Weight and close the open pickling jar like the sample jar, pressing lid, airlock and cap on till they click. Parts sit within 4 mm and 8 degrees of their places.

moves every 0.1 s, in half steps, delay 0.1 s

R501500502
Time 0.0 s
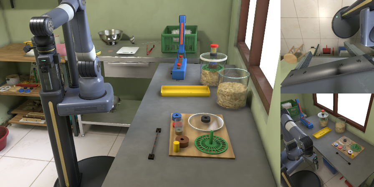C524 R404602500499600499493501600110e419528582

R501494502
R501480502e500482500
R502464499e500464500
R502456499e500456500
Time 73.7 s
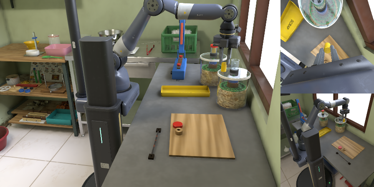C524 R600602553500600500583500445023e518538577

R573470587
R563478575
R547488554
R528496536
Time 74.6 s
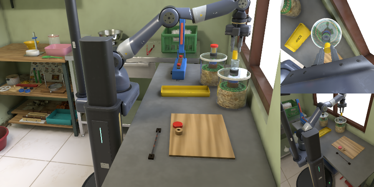C524 R616597571500600500583500445023e533552584

hold
R496498498
hold
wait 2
R507500515
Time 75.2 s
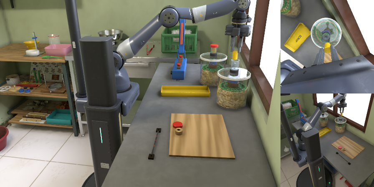C524 R616597571500600500583500445023e533552584

R514504527
R513514526
R507524515
R502536506
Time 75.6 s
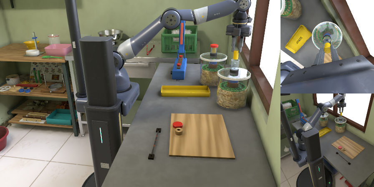C524 R618600575500600500583500445023e535555585

R498544501
R496536501
R496524501500500500510
R497510500500500500504
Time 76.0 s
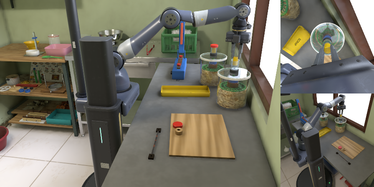C524 R618608576500600500583500445023e534554586

hold
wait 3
R498498501
hold
hold
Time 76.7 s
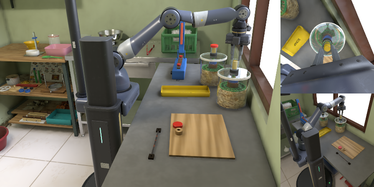C524 R619609575500600500583500445027e534554586

R494478499
R487458493500498500540
R464460477500500500540
R442474462500500500540
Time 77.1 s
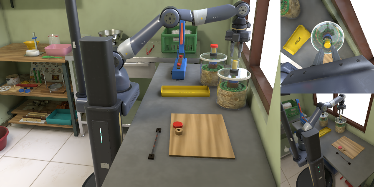C524 R617604574500600500584500445027e534553585

R421500448500500500540
R406524439500500500540
R401540435500500500540
R405548437500500500535
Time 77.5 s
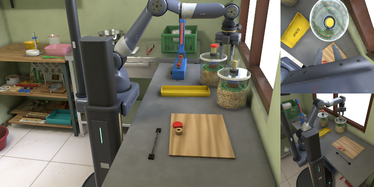C524 R596607560500600500584500445045e515534580

R409556439
R409560439
R410562441
R413564444
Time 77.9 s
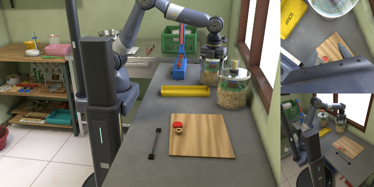C524 R577620546500600500584500445071e504528576

R414568442
R416570444
R417572446
R420574446
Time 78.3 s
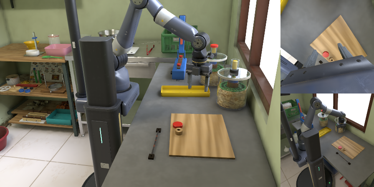C524 R558636534500600500584500446071e500527570

R423576446
R425578449
R436574456
R447566465
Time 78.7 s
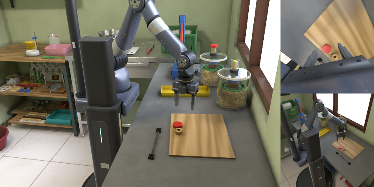C524 R542653522500600501584500446071e500531560

R464548477
R479532489
R492514496
R497504500
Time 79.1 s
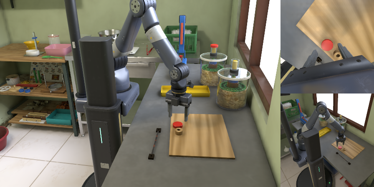C524 R537661519500600500584500446071e501534555

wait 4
R502498503
hold
hold
hold
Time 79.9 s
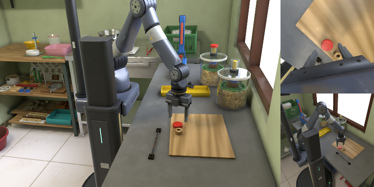C524 R537661519500600500584500446071e501534555

R500522503499500498489
R500542503
R500544503
R501532502500500500475
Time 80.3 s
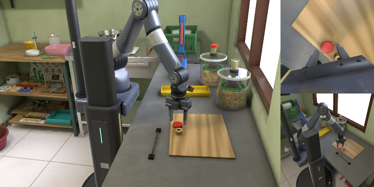C524 R537668519500600500584500446060e504538552

R501516502
R500502503
hold
hold
R502476503
